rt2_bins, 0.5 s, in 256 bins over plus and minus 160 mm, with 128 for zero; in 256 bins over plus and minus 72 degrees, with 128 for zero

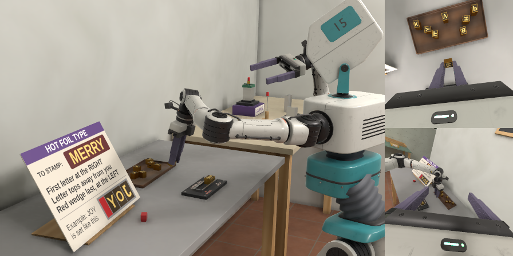R 396 73 399, 39 90 -22, 91 -33 26, 128. L 506 428 83, 24 9 -97, 37 -93 0, 25. Base. Camera -892 1556 644, 73 -64 -23, -66 -75 1

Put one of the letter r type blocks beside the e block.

0 128 128 128 128 128 128 0 82 118 127 139 152 66 225 128 128 128
